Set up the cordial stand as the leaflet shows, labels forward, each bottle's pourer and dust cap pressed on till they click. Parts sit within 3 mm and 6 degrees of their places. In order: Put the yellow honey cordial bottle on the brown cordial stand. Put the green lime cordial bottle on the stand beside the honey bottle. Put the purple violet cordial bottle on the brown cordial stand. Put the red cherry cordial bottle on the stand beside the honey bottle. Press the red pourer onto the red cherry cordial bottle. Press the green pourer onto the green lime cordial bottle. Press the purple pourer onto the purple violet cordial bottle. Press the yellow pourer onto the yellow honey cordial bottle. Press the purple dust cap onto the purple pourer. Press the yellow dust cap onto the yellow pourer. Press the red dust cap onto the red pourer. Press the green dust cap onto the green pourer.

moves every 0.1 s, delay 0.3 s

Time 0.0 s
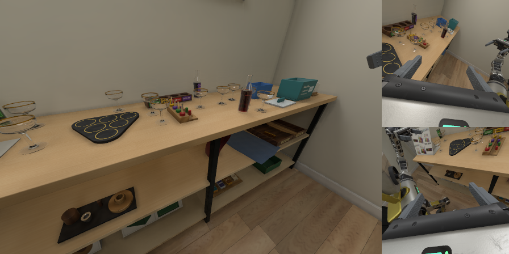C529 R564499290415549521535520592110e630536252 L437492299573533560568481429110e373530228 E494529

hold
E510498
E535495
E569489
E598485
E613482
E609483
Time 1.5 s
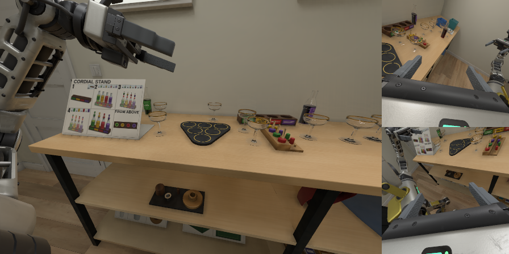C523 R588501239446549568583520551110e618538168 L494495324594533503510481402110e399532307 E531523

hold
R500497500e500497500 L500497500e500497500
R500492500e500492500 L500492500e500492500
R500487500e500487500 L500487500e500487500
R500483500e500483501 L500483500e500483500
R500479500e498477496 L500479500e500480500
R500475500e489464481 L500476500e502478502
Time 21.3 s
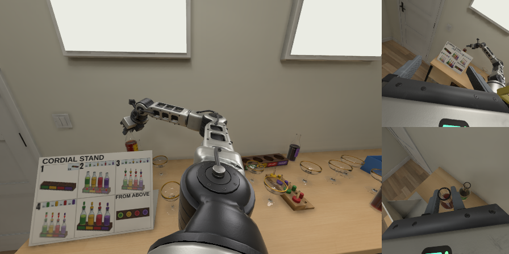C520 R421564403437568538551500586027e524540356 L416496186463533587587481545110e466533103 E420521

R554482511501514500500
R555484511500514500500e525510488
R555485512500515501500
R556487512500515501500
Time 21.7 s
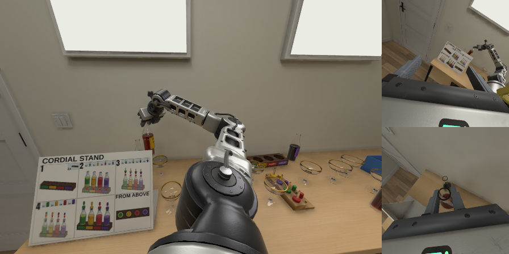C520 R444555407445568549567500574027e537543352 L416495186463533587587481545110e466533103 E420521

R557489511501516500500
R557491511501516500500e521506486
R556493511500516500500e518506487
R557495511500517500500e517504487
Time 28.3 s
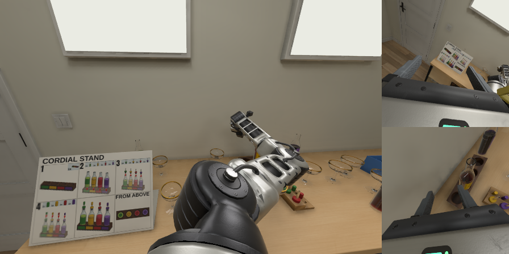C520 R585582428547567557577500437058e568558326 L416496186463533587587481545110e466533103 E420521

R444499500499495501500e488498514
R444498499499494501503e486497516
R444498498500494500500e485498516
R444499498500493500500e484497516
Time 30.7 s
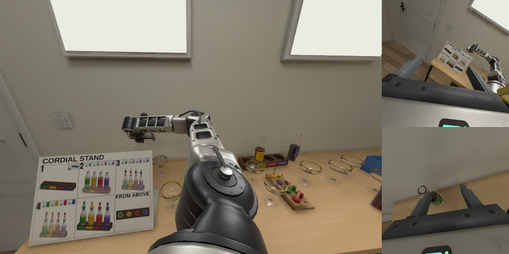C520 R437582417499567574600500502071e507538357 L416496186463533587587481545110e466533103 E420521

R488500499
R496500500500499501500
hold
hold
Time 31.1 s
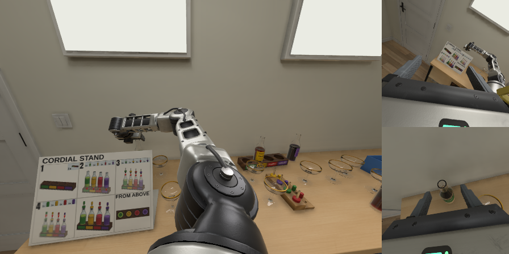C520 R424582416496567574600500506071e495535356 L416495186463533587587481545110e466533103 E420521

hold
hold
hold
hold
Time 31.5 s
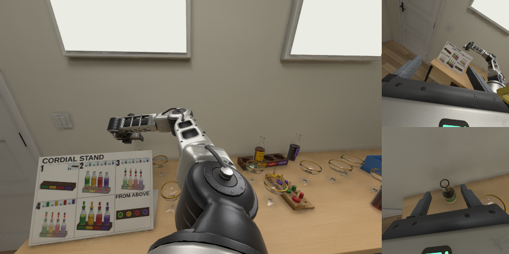C520 R423582416495567574600500507071e495535356 L416495186463533587587481545110e466533103 E420521

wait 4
R500508508500500500492
R499515516500500500487
R498519520
R498517519
R499515516
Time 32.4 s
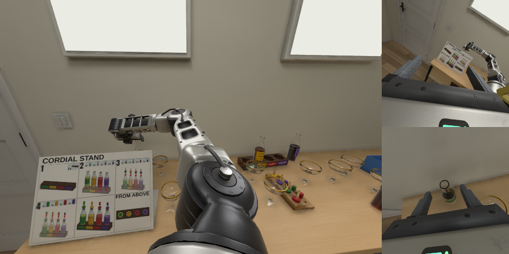C520 R423583418495567574600501507070e494536356 L416495186463533587587481545110e466533103 E420521

R499511512500500500500
R499506507
R500502502
hold
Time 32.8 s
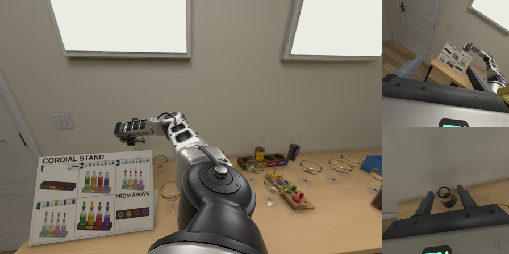C520 R423592426495567574600500507058e489538354 L416495186463533587587481545110e466533103 E420521

R500500500500500500460
R500500500500500500460
R500500500500500500460
R500500500500500500490
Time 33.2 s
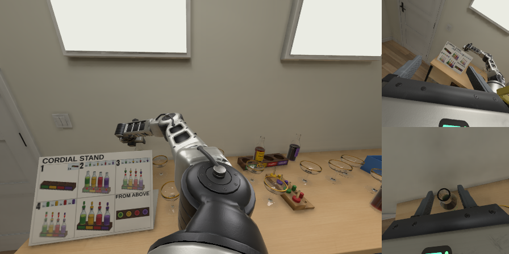C520 R423593428495567574600500507058e488539354 L416495186463533587587481545110e466533103 E420521

R500500500500500500490
R500500500500500500490
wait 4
R502489500
R505476501
R514463504
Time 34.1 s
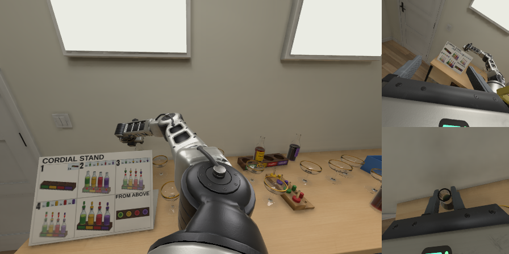C520 R423593428495567574600500507027e487539354 L416495186463533587587481545110e466533103 E420521

R524457505501499500500
R531456507501498500500
R534457507500497501500
R536459507500496501500
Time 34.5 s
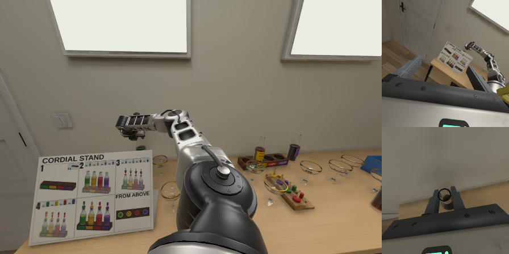C521 R426584428495567574600500507027e492537355 L416495186463533587587481545110e467532103 E420521

R538462506501494500500
R540465505501493500500
R542467504500492501500
R544470504500491501500
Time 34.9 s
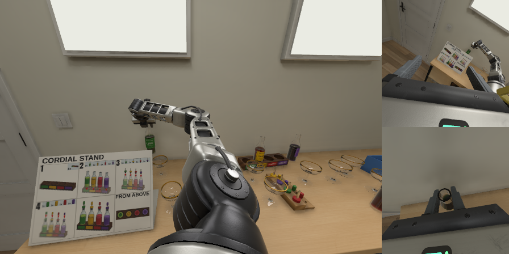C520 R442565431491567573599500512027e508536357 L416495186463533587587481545110e466532103 E420521

R546473503501490500500
R547476502501490500500e527521492
R548479502501491501500
R549483501500491501500
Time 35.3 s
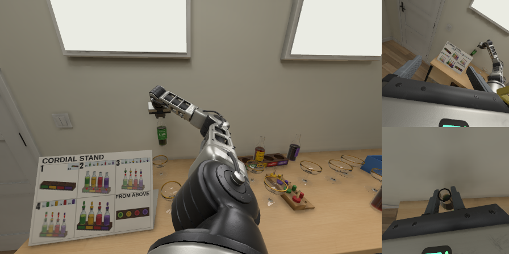C520 R461552433482567571597500525027e524541356 L416495186463533587587481545110e466532103 E420521

R551486500500492500500
R551489500501494500500
R552492499501496500500e514515491
R553495498e510514493
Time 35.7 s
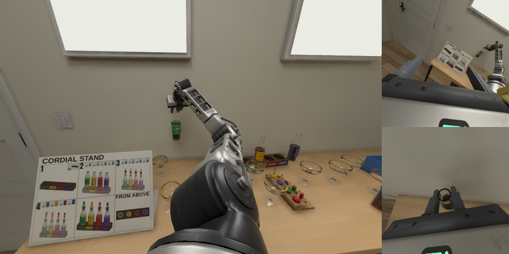C521 R482544434472567568592500538027e534549353 L416496186463533587587481545110e467533103 E420521

R553498498500499501500
R553501498500501500500
R554504498500504500500
R554506497501506500500e513510490
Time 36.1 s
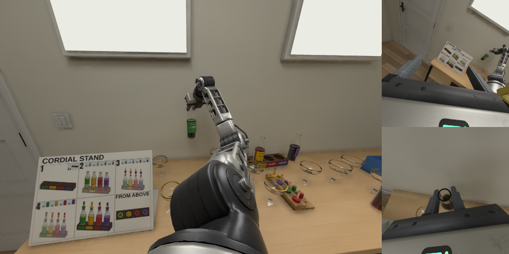C521 R505542433468567567590500543027e540555349 L416496186463533587587481545110e466533103 E420521

R554508496501507500500e511511490
R553510495500508501500e512510489
R552512495500509501500e514509488
R552515495500509500500e514510486
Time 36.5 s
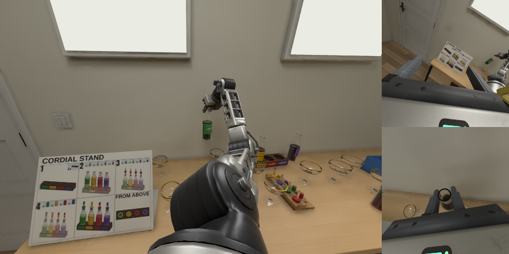C520 R529545432472567569593500538027e546559345 L416495186463533587587481545110e466533103 E420521

R552516494500509499500e513508487
R551519493500508500500e512509486
R550520492500508500500e511509486
R549522492500507500500e511508486
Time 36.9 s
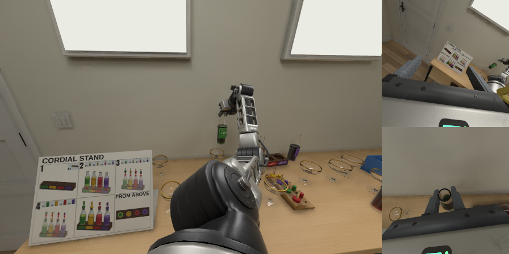C520 R552551430481567572597500525027e552563340 L416495186463533587587481545110e466533103 E420521

R546523492500505500500e510507487
R543524491500503500500e509506487
R538523491500503500500e508504489
R532521491e506503491
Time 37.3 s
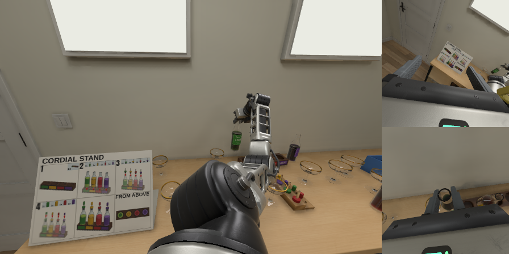C520 R571560428489567573599500515027e557567334 L416496186463533587587481545110e466533103 E420521

R527519492
R521515494
R516512495
R508505496
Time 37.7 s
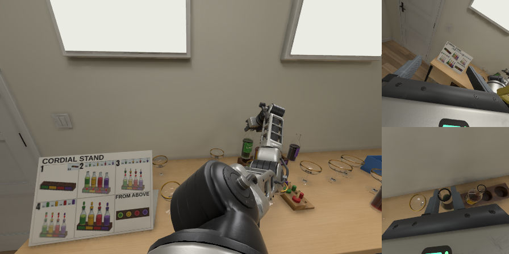C520 R587571424492567574599500511027e560569329 L416496186463533587587481545110e466533103 E420521

R502500498
hold
hold
hold
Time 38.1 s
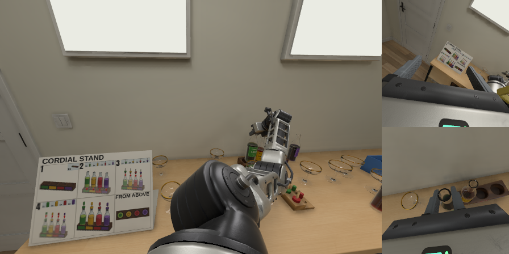C521 R595577422492567574599500511027e562569327 L416496186463533587587481545110e466533103 E420521

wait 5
R499497498
hold
R500498499
hold
R500499501
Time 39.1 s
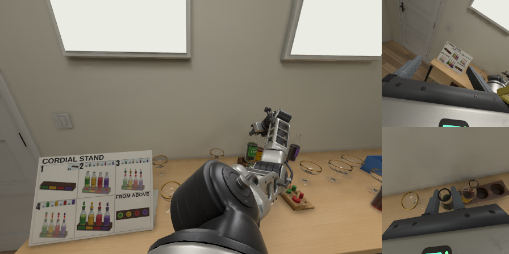C520 R594576422492567574599500511027e562569327 L416496186463533587587481545110e466533103 E420521

R499500509501501500500
R497502517
R497505516500501500500
R499509509
R500510502
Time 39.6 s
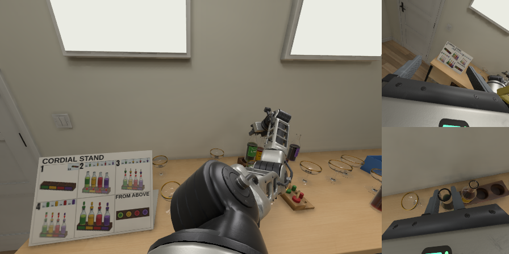C520 R594577424492567574599500511027e562569328 L416496186463533587587481545110e466533103 E420521

R499511500
R500517499
R500522499
R500520499
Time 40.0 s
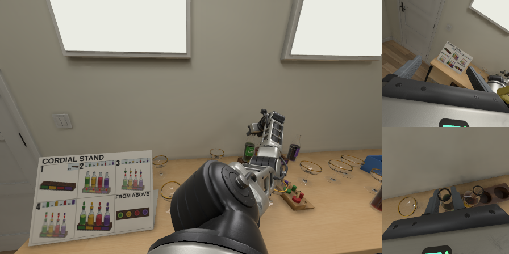C520 R594581429493567574600500510027e560567331 L416496186463533587587481545110e466533103 E420521

R500512499
R499504499
hold
hold
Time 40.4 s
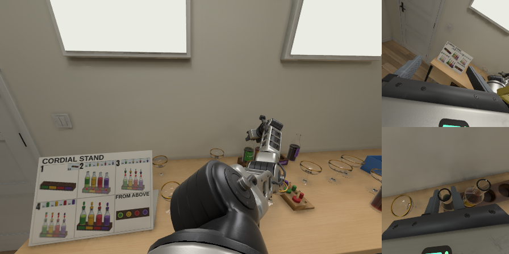C521 R594589429493567574600500510027e559571330 L416496186463533587587481545110e466533103 E420521

hold
R500499500500500500531
hold
hold
hold
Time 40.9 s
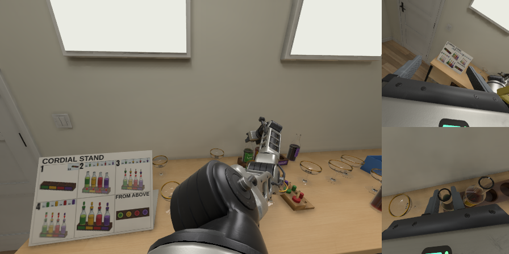C521 R593591429493567574600500510027e559571330 L416496186463533587587481545110e466533103 E420521

hold
hold
hold
hold
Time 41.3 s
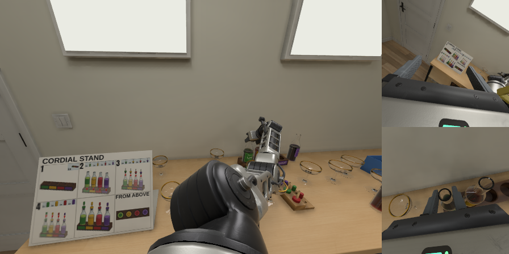C520 R593591429493567574599500510047e559571330 L416496186463533587587481545110e467533103 E420521

R501496495e499504498
R502487487e501507494
R499478485
R493470490
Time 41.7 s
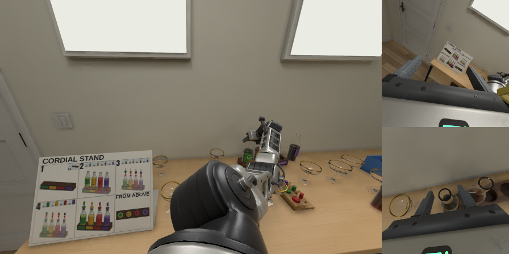C520 R593591429493567574600500510058e559571330 L416496186463533587587481545110e467533103 E420521

R483466500501500500500
R474467510
R465471516501500500504
R459475517501500501500e487497515
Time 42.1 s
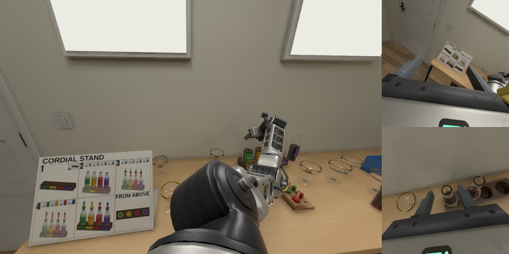C520 R593584424493567574600500510058e560573328 L416496186463533587587481545110e466533103 E420521

R454481515502500501504e484503513
R451488513e485507509
R449496509502499500504e486511505
R448503506502498500500e487514502
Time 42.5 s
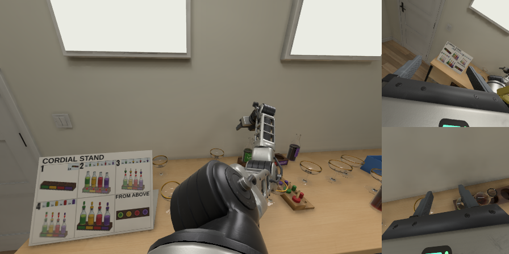C520 R579569430493566575600500509062e557570332 L416496186463533587587481545110e466533103 E420521

R448508504502498500500e488515499
R449512502501498501500e488515498
R450512500501497501500e495511496
R454512499e501506495
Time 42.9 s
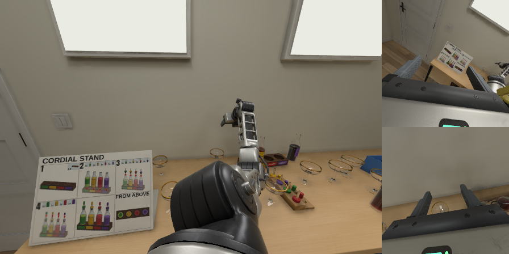C520 R557566434492563577599500510070e551575335 L416495186463533587587481545110e466533103 E420521

R462510498501499500500
R473506498
R484503499e502499499
R493501500500499501500
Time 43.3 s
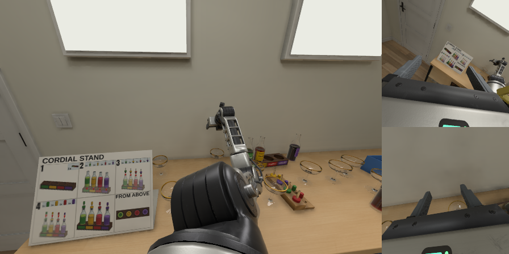C520 R538571434490562578599500513070e548579333 L416495186463533587587481545110e466533103 E420521

hold
hold
hold
hold
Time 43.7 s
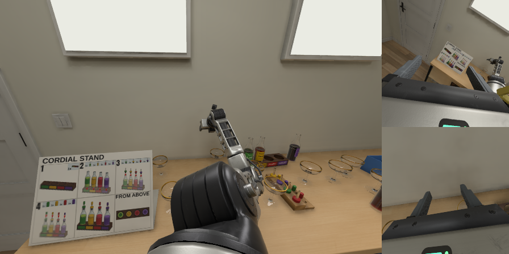C520 R527573434489561578599500513070e549580333 L416495186463533587587481545110e466533103 E420521

hold
R501501500
hold
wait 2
B496500503
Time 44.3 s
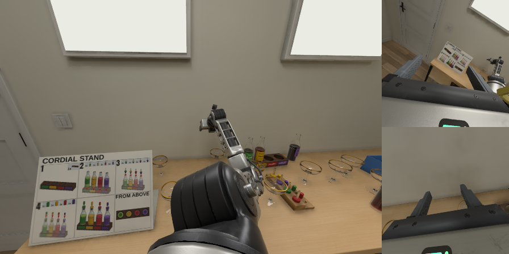C520 R527573434489561578599500514070e549580333 L416496186463533587587481545110e466533103 E420521

B486500514
B472499529
R501499499 L504499498 B459498544
B448498554
R500500500 B442497561
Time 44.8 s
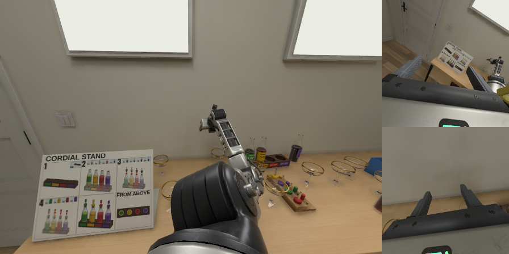C521 R528574434489561578599500514070e549580332 L416496186463534587587481545110e464532104 E420521

R500500500 B439497564
B441496562
B447497556
L499500501 B457498546
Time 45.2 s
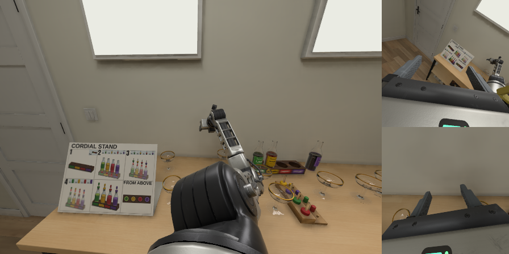C520 R527573434489561578599500514070e549580333 L416496186463533587587481545110e467533103 E420521

R499501501 B470499533
B484499518
R500500501 L497501502 B493500502
B491500486
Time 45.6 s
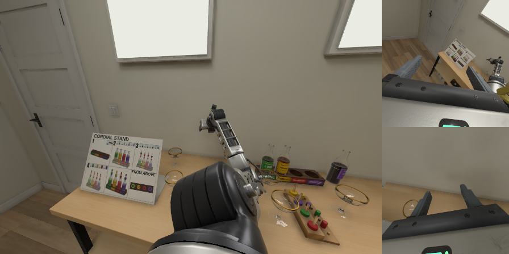C520 R527573434489561578599501514070e548580333 L416495186463533587587481545110e463533104 E420521

B480501470
R504500499 L503499500 B468501457
B458502446
R503500500500500500500 L501499501 B452503437
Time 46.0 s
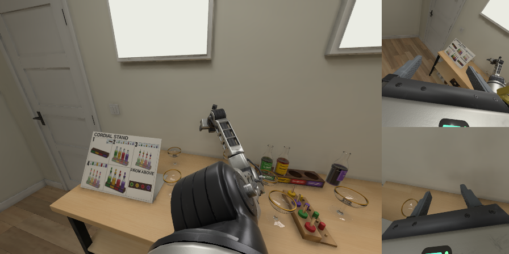C520 R528573434489561578599500514070e548580333 L416496186463533587587481545110e468533103 E420521

B448503430
B446503428
R501500500 B447503429
B450504433
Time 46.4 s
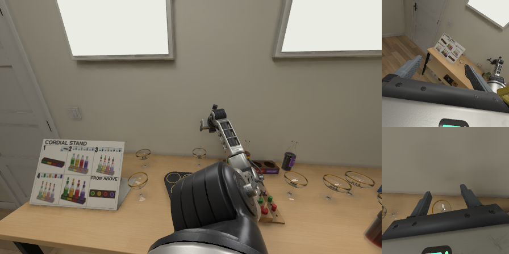C521 R528573434489561578599500514070e549580333 L416496186463533587587481545110e466532103 E420521

B456503440
B464502451
R498500500 B474501464
R497500500 L498501500 B485501478
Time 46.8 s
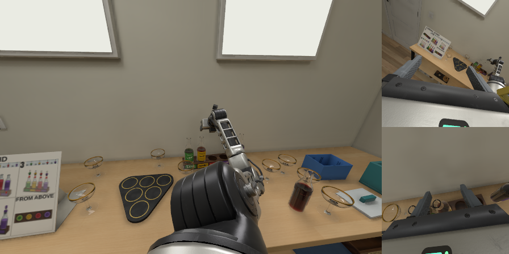C521 R528574434489561578599500514070e549580333 L416495186463533587587481545110e466532103 E420521

R497500500 L498501499 B495500490
R496500500 L498501498 B504500488
B511499475
R500500500 L499500501 B516499457
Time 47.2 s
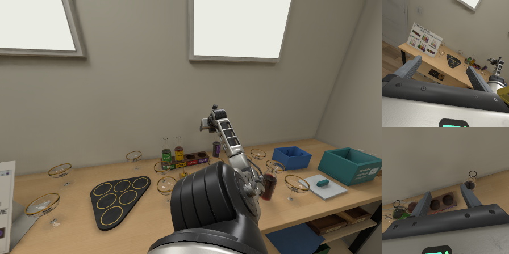C520 R528573434489561578599501514070e548580333 L416495186463533587587481545110e466532103 E420521

R501500500 L499500502 B520499444
R502501500 L499500502 B523499436
B524498432
B524498433
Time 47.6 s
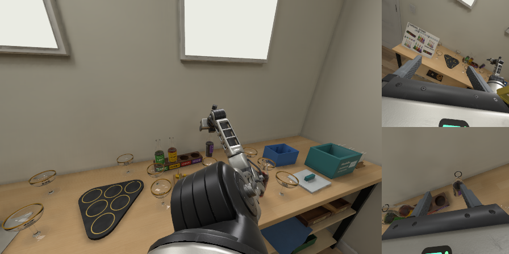C520 R528573434489561578599500514070e548580333 L416495186463533587587481545110e470533102 E420521

B522499439
B518499449
B513499462
R500500500 B507500478
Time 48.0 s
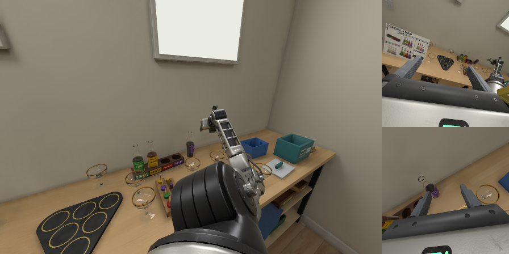C520 R528574434489561578599500514070e548580333 L416495186463533587587481545110e470532102 E420521

R499500500 L502500499
R499499500
R499499500 L501500498
hold
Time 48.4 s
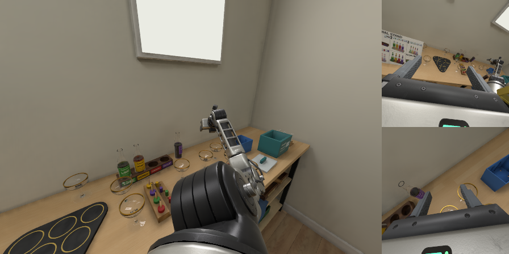C521 R528574434489561578599500514070e549580332 L416495186463533587587481545110e467532103 E420521

hold
hold
R487503503501496500500
R473507507501491500500
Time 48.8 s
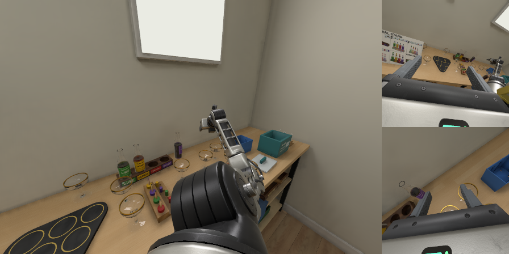C520 R527573434489561578599500514070e549580333 L416496186463533587587481545110e466533103 E420521

R459510510502487501500e490500507
R450512511503484501500e486501509
R446513512503483501500e491494510
R447513512503484501500e495488512
